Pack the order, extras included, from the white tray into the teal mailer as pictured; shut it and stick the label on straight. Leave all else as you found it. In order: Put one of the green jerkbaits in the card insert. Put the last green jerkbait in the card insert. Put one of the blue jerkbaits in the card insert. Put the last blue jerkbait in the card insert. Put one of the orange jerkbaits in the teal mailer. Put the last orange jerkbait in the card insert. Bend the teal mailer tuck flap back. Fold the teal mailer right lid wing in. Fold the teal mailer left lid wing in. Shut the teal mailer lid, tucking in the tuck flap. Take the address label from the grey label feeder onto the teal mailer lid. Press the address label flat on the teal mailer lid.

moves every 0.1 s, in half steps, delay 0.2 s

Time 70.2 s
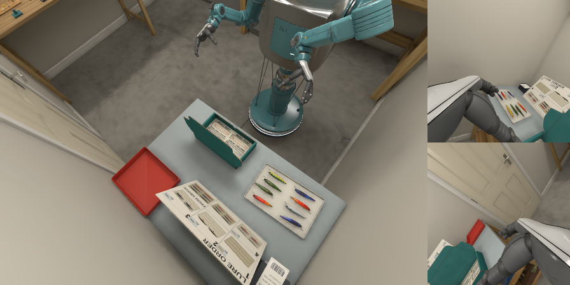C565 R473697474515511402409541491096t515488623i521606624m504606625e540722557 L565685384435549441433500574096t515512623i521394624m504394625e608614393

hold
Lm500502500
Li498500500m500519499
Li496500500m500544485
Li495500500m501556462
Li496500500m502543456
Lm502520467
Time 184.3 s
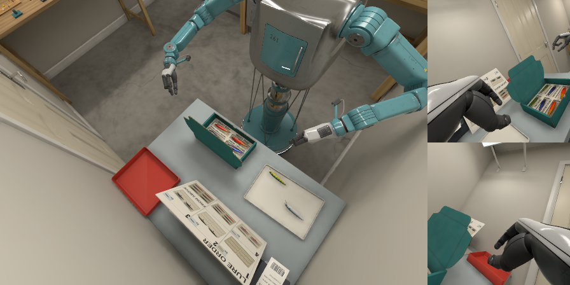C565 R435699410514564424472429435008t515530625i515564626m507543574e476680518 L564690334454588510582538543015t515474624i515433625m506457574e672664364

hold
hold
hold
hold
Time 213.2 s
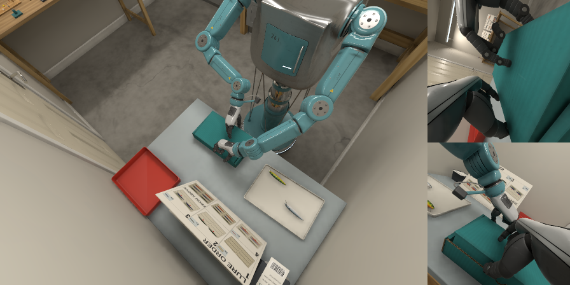C565 R505731367513598483438495421036t517514624i515588625m506544574e477678459 L485737339460589480572517433037t512489624i515417626m506456568e581674358

R501504498516500487500t499494500i500497500 L495490491i500497500m500500502
R502510501509500493500t499494500 L491474490t503504500i500498500m500500503
R501514503i500496500 L489456489t501504500i500497500m500500506
R503514503i500495500 L492444488
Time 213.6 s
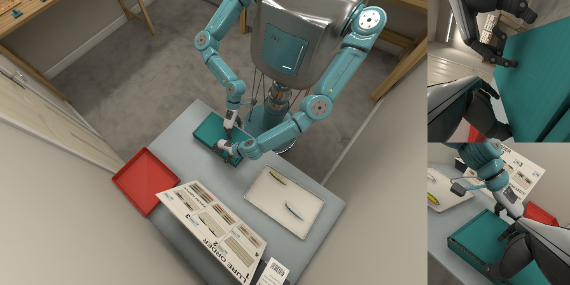C565 R505731367522597494438509422042t516510624i515589625m506544574e477676456 L484735338460589480572517433044t514493624i515413626m506456569e580672357

L497442490503498499500t500496500i500502500
Ri500495501 L525448486516486487500t500489500i500509500m500500501e534466460
Ri501494501 L558460480531472476500t500487500i500511500e550464451
L573466475542466472500t500488500i500511500e555468455
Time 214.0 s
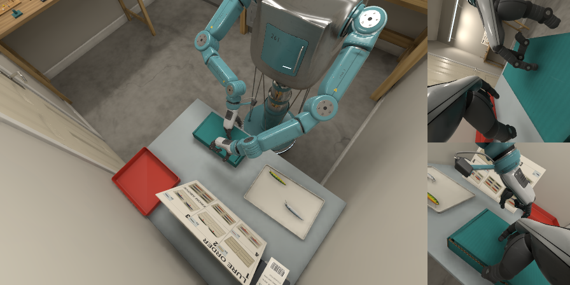C565 R505731367522597494438509422043t516508624i515588625m506544574e478676456 L486723336464592482575518437041t515492624i515414626m506456574e584667351

L575468474545466473500t500499500i500502500e553476465
Ri501493501 L575468474548466478500t501492499i501510499m500500498e556480469
L570470476545468484500t500499500i500505500m500500501
L545482484530480490500t500497500m500500501
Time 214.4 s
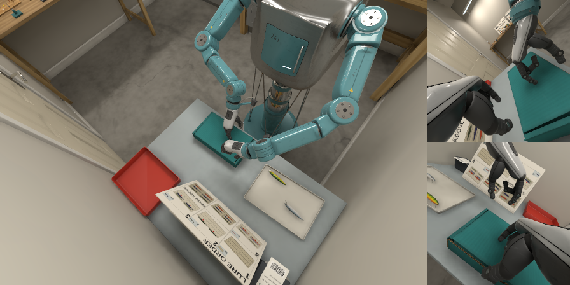C565 R505731367522597494438508422043t516507624i515588625m506544574e478676456 L502716332483598506592518464028t515483624i515423625m506456574e596661343

Ri501493500 Lt500498500i500504500m500500501
Ri501492500 Lt501487498i502513497m500500497
Lt500499500i500502500m500500499
L500500500i500496501m500500501
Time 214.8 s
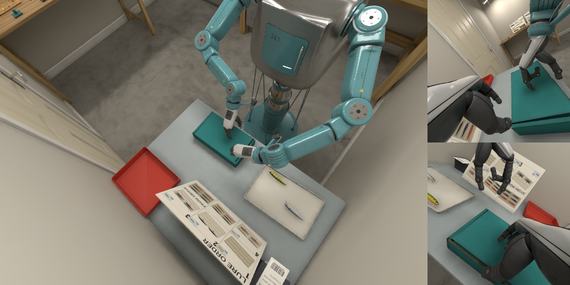C565 R505731367521597493438508422043t515507624i515587625m506544574e478676456 L508714330486597518595518475018t515477624i516432625m506456574e601660341

Li499492501m500500502
R504508506
R504496506i501492500
R503482503i500492500e491484494
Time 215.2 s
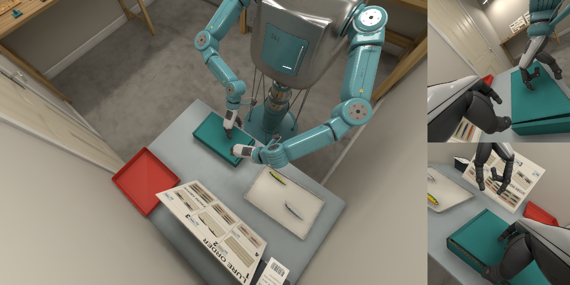C565 R505731367522597494438509422043t515507624i515587625m506544574e478676456 L508714330486597518595518475021t515478624i516429625m506456574e601660341

R502466501
R498452506i499504500
R494440515i500506500
R494448515i500506500
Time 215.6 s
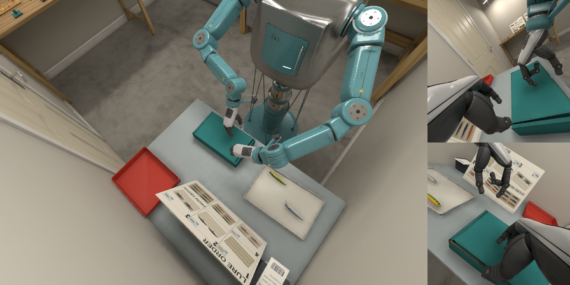C565 R506725368523597495438510422039t515508624i515580625m506544574e475672455 L508714330486597518595518474021t515479624i516428625m506456574e601660341

R496474509
R499494502
hold
hold
